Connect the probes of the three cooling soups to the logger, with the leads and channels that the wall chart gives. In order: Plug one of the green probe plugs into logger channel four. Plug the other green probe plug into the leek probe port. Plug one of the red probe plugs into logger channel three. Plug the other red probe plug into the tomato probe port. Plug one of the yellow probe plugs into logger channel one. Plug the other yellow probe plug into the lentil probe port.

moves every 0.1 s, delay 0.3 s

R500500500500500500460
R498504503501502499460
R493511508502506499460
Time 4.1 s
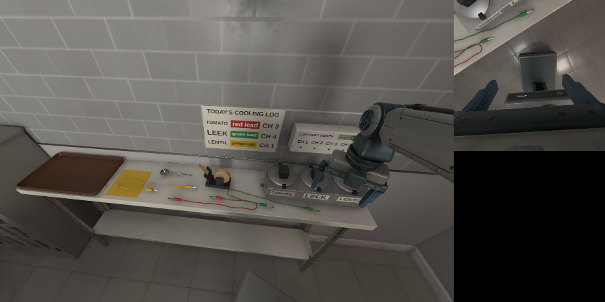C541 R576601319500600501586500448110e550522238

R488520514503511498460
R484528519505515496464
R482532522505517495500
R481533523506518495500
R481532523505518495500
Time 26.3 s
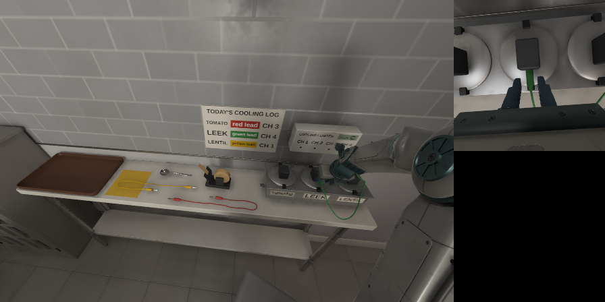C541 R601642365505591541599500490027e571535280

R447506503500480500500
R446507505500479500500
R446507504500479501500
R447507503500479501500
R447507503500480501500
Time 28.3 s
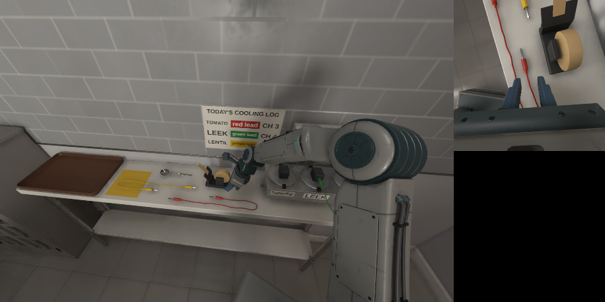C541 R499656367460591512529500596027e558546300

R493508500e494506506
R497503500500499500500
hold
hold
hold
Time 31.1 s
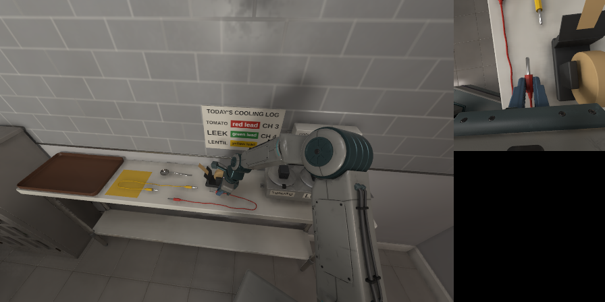C541 R490666370458591508517500598012e553557312

R505444511
R507444511500501500500
R511445512500502500500
R516446512500504500500
R520448512500505500500
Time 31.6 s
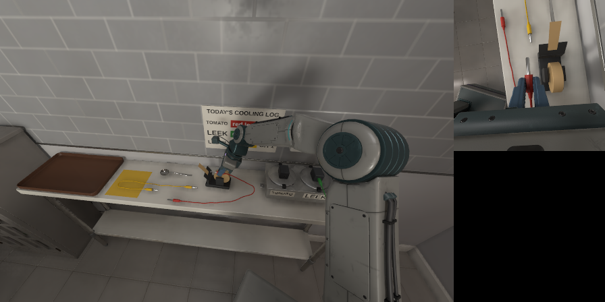C541 R492637375459591508518500598012e554547302

R526450512500506500500
R532454513500507500500
R538459512500508500500
R543464512500510500500
R548470511500512500500
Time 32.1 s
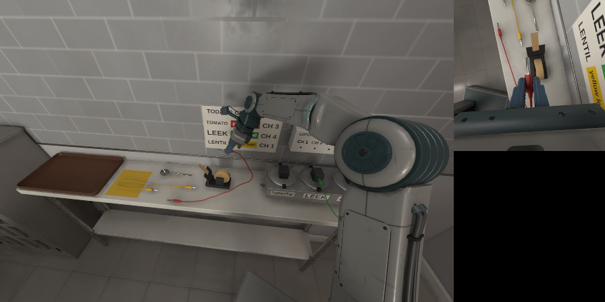C541 R502611381459591511526500597012e555541294

R552475510500514500500
R555481507500515500500
R556486505500517500500
R556491503500518500500
R555496501500519500500
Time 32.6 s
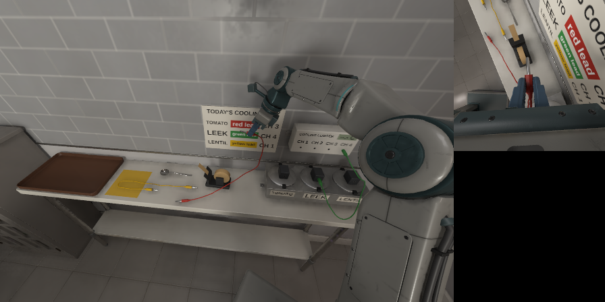C541 R525595386462591519544499590012e560538289

R552502499499519500500
R549506497499520499500
R546510495500520499500
R544512493500520499500
R543514492500520500500
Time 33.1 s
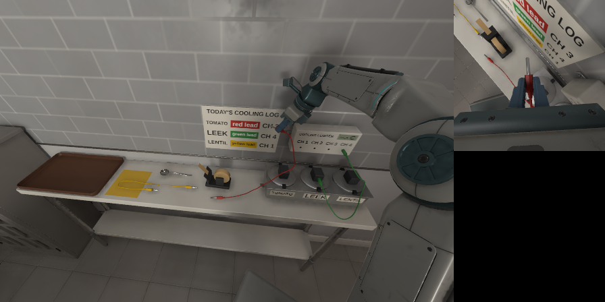C541 R552592387470591530570500571012e565535283

R542517492500520500500
R541519491500520500500
R542519491499520499500
R542521491499520499500
R543523491499520499500
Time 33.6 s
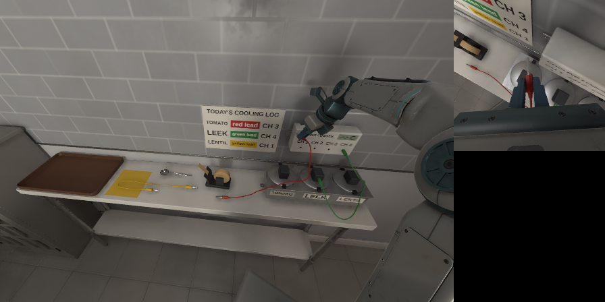C541 R574600383482591538591500542012e567532277

R544526491500520500500
R544528491500519500500
R540528492500517500500
R534525493500514499500
R525520495500511499500
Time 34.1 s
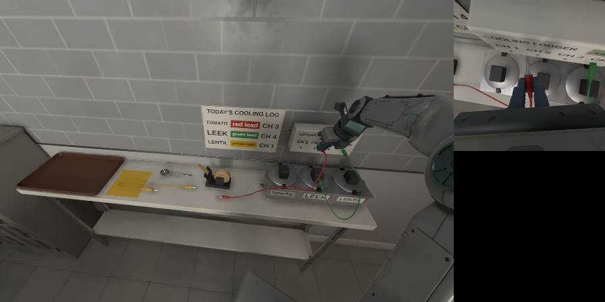C541 R596611379496591541600500509012e569532276

R517514497500507500500
R508507498
R503502499500501500500
hold
hold
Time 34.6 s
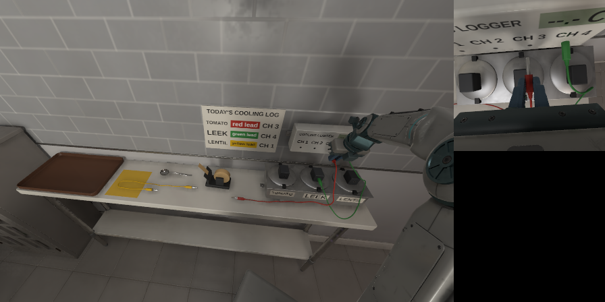C541 R610622376504591541599500489012e573535278

hold
hold
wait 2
R502499504
R503499508
R503500510
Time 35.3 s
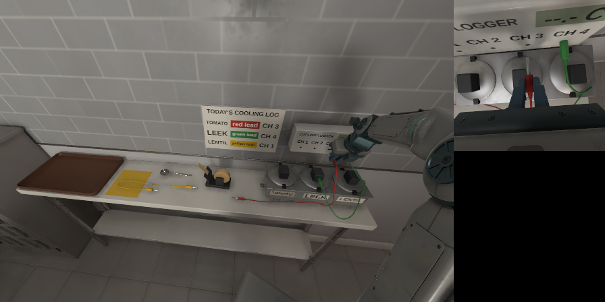C541 R610622376505591541599500489012e573535279

R502500509
R501499508
R501499508
R501500510
R502500511
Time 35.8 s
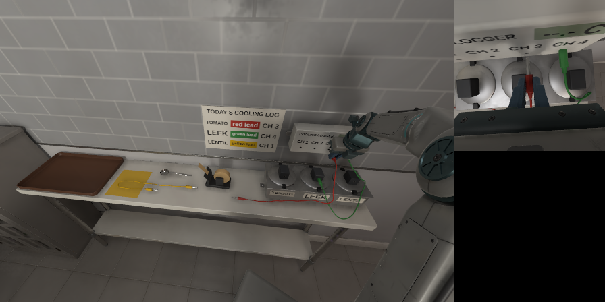C541 R611621380505591541599500489012e574536281

R501500512
R501500512
R501500513
R502500514
R502500514
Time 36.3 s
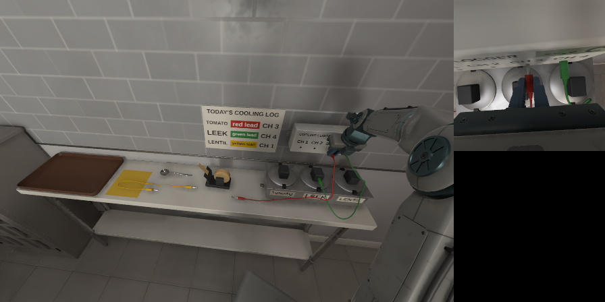C541 R611621385504591541599500489012e575539285

R502500517
R502500514
R501500509
hold
R501500508
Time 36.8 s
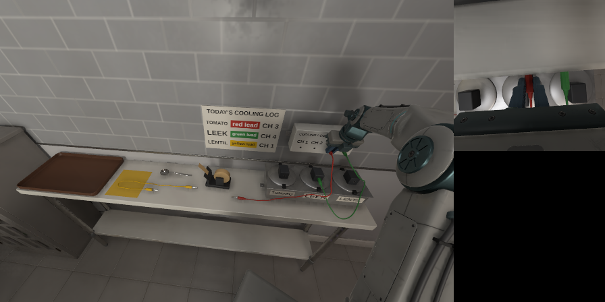C541 R612621389504592539599500489012e576542289

R501500505
R500500502e495497498
R500500500
R500500499
hold
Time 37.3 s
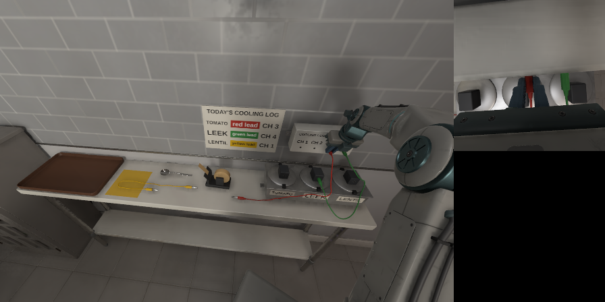C541 R612622389504592540599500489012e576542290

R500499499500500500500
hold
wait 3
R500500499500500500515
hold
hold
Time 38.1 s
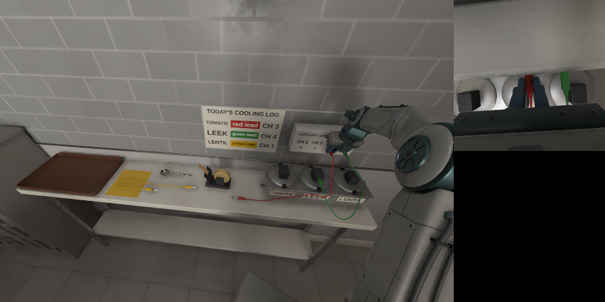C541 R612621388505591541599500489012e575541289

hold
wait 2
R499488494
R496478487500499500500
R485471479500495500500
R472476474499490500500
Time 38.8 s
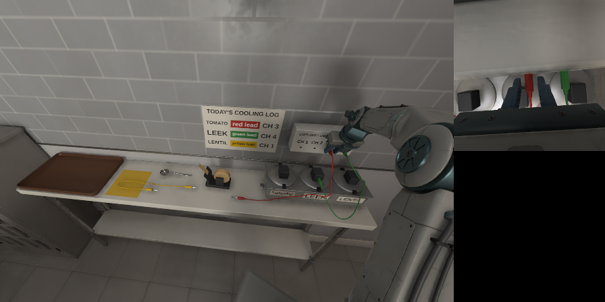C541 R612622388505591541599500489027e575541289

R461489477499484500500
R454503481499481500500
R452512485498480501500
R452513486498480500500
R452514487499479500500
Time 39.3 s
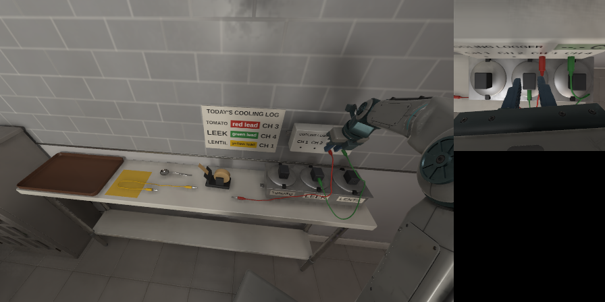C541 R602611379500591541600500501027e570533278

R452516488499479500500
R453518490499480500500
R453519491499480500500
R453520492499479500500
R453522494499480500500
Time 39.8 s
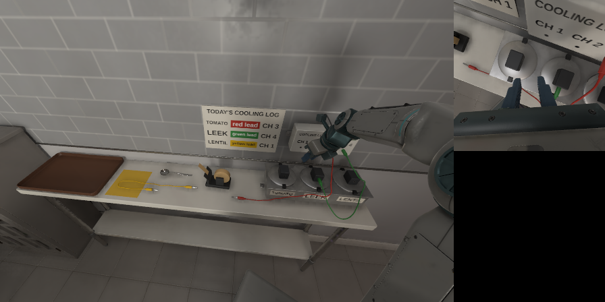C541 R578618372486592536593499536027e566530273

R454525497499480500500
R454527498499480500500
R455528499499479500500
R455529499499479500500
R456531500500480499500
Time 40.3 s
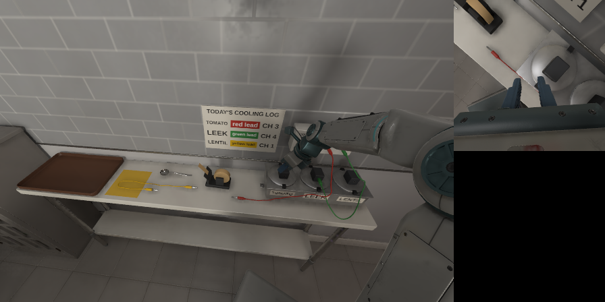C541 R554629369476593528575500566027e565532276

R457533500500480499500
R460537498500480499500
R463539497500480500500
R469538497500482500500
R475535497500485500500
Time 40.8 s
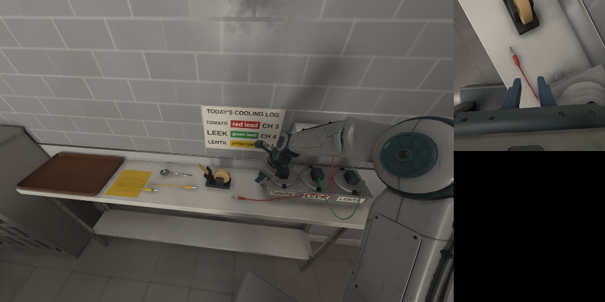C541 R532645369469594517547500588027e565539289

R483527497500489499500
R490519498500493499500
R495509499
hold
hold
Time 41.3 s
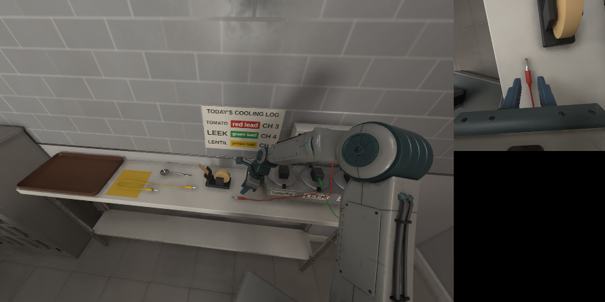C541 R517663368466594507520500598027e564550303

hold
hold
R501507499
R501514499
R500521499
R500523500
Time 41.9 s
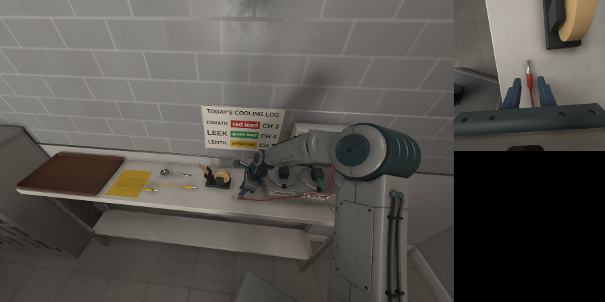C541 R516665368467594506517500599027e563551305

R500521499
R500517499
R500511499
R500508500
hold
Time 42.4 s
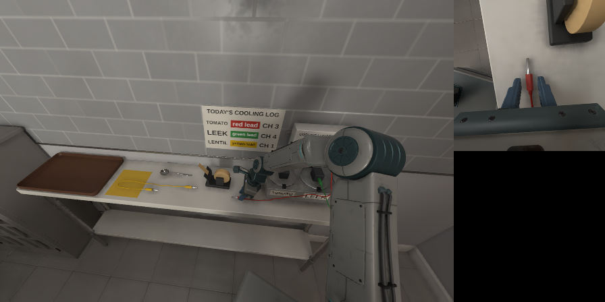C541 R516674367467594506517500598027e564556310

hold
hold
R500500500500500500473
hold
hold
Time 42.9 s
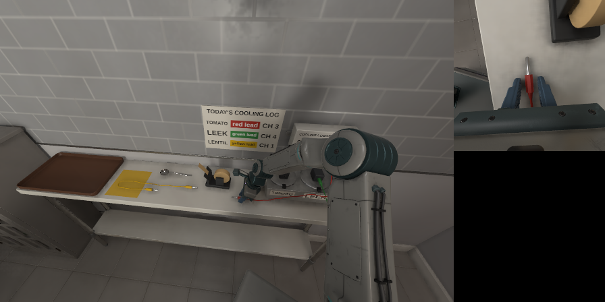C541 R516678367467594506517500598027e564558312

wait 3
R500487499500503500500
R500473499500506500500
R500456498500510500500
R501447498500512500500
R502441498500514500500e487464461
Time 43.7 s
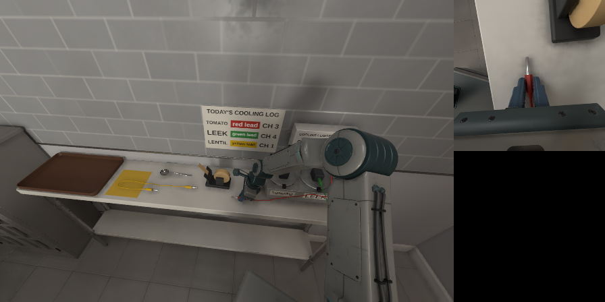C541 R516675367467594507520500598012e563555308

R503442497500515500500
R506448496499518500500
R512456496499520500500
R516466495500520500500
R518474494500520500500
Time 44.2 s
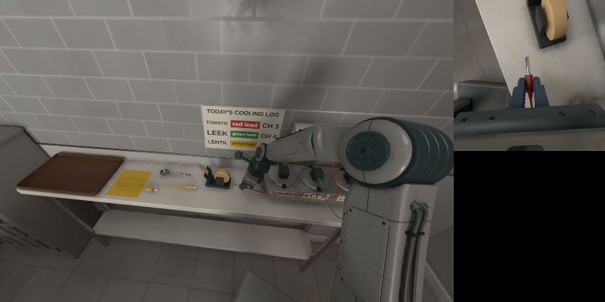C541 R517651366469594514539500592012e559541294

R520482494500520500500
R522487494499520500500
R523492493499520499500
R524495493500520499500
R525499493500520499500
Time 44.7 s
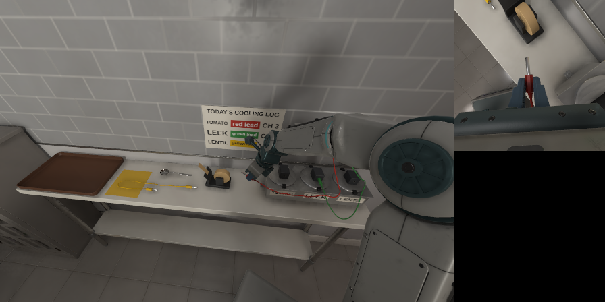C541 R524634363475594523568500573012e555531278

R526501493500521500500
R526502493500521500500
R526503492500520500500
R527506494499520500500
R528509495499520500500
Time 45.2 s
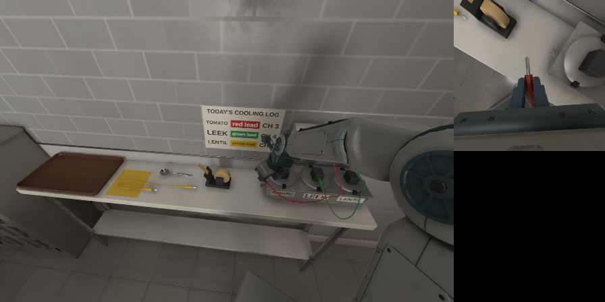C541 R536632360485594530590500545012e552528270

R530513498500520499500
R532518499500520499500
R530524503500517500500
R527527506500514500500
R520523507500510500500
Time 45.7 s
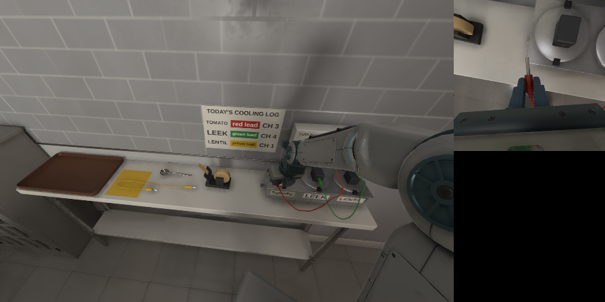C541 R550636357496594533599501511012e552527268

R513516505500506499500
R506508503
R502503501
hold
hold
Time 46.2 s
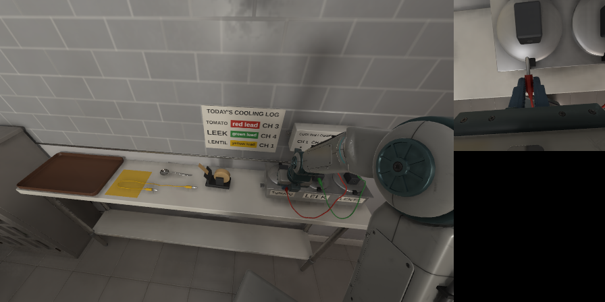C541 R562647359503594533599500489012e553531277

R502500505
R503501511
R503501512
R502500510
R501499508
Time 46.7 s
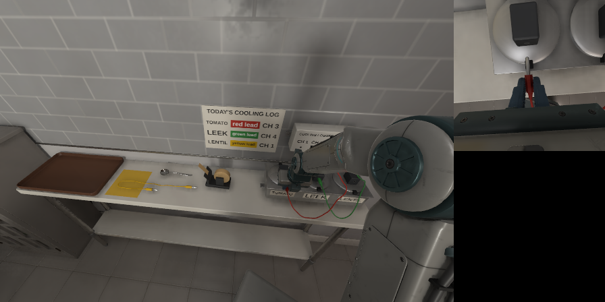C541 R563648361504594533599500488012e553531279

R501500509
R501500510
R501500511
R501500511
R501500512
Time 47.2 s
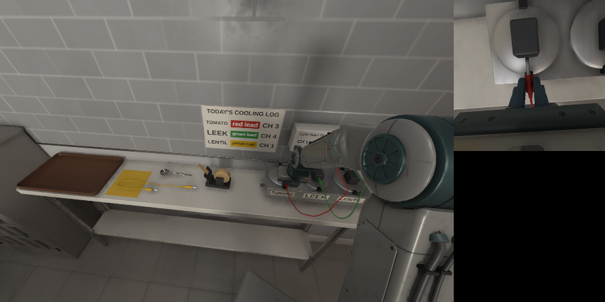C541 R564648366504594533599500488012e554533282

R501501513
R502501514
R502501514
R502501516
R502501515
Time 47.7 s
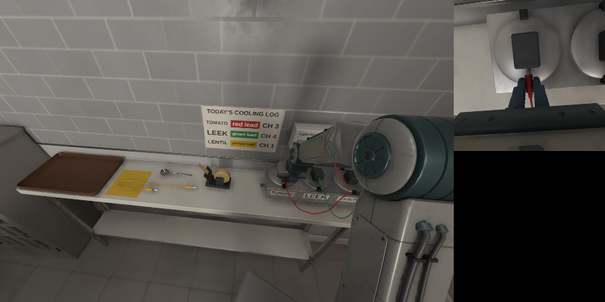C541 R565648371504595532599500488012e554535286

R501500509
hold
hold
R501500505
R500500502
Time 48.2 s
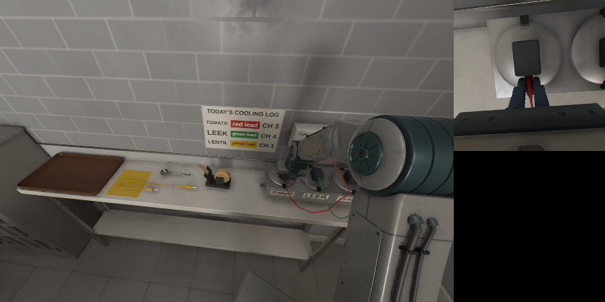C541 R565648374504595532599500488012e555537289

R500500500
R500500499
hold
hold
hold
hold
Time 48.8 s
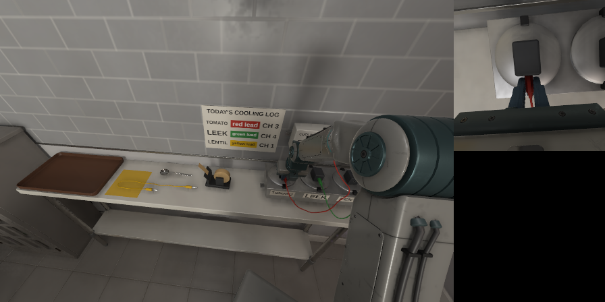C541 R565648373504594533599500488012e555536287

hold
R500500498
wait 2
R500500498499500501514
hold
R500499499500500500500
hold
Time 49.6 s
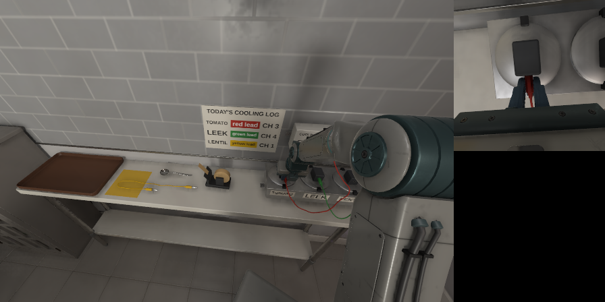C541 R565648373504594533599500488012e555536287

hold
hold
hold
hold
R500500501
hold
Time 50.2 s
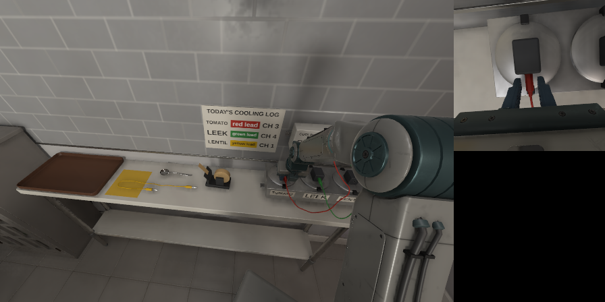C541 R565648372504594533599500488026e555536287

hold
hold
R500489494500500500507
R497479488500501500500
R486470483500504500500
R472471484500507501500
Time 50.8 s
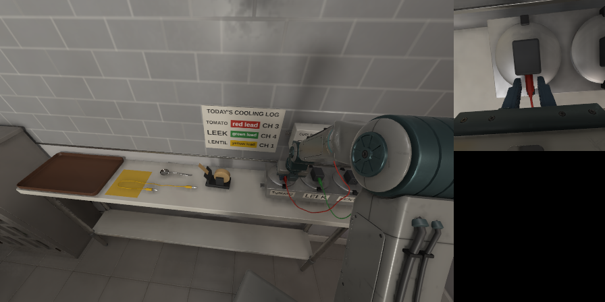C541 R565647372504594533599500488033e555535286

R457481492499511501500
R449494499499514501500
R444502505499516501500
R444504505500516501500
R444503505501516501500
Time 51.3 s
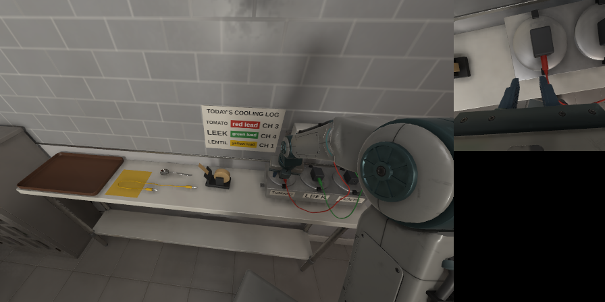C541 R552636367506595532597501477033e548530277

R444504505500516501500
R444504505500516502500
R444504505500516502500
R444503505501515501500
R444503505501515501500
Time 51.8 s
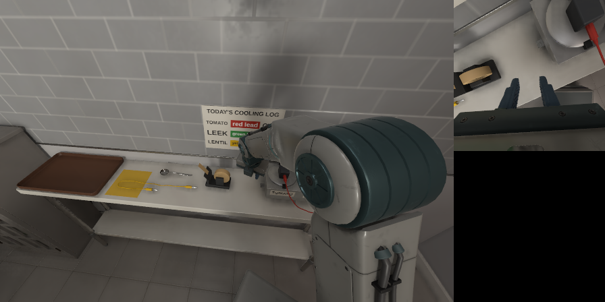C541 R521638369513595528586503448033e529535281

R444504505501516501500
R444504504501516502500
R444504505501515501500
R444503505501515501500
R444504505501516501500
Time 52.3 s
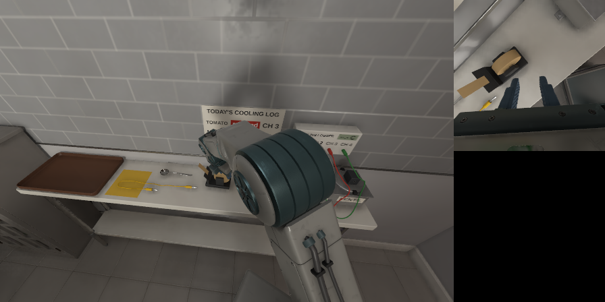C541 R496639372518595525570505429033e515541285

R444505505501516502500
R446510507501516502500
R449516509501516501500
R458528512501517501500
R468539514502516501500
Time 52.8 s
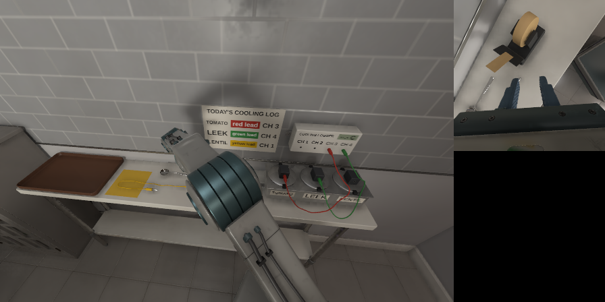C541 R467641374523595521548508413033e498556290

R483542515502513501500
R493539513501510501500
R499529510501507501500
R501520507
R501510504
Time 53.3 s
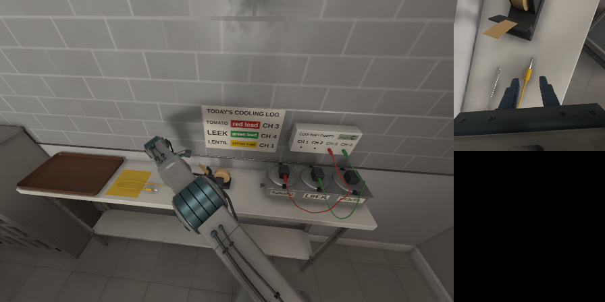C541 R451657380527595516524510403033e486582300

R501503501500500500500
hold
hold
hold
R501506500500501500500
